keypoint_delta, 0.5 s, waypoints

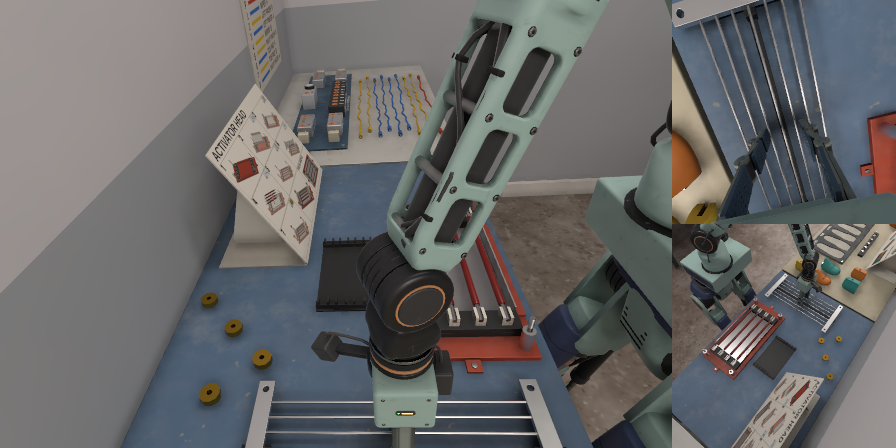R 38 529 264, 0 100 0, 4 0 100, 51. Base. Camera 564, -5 57 82, 100 8 0

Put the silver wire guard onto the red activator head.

R500500500501500514500500486 B500500500
